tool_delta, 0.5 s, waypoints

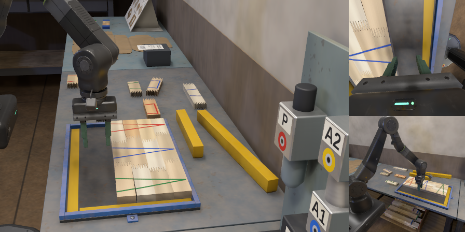R -196 555 1066, 0 100 0, -98 0 -18, 48. Base. Camera 619, 1 41 91, 100 -2 0

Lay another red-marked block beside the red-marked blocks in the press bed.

R384515469499500500509 B500501500
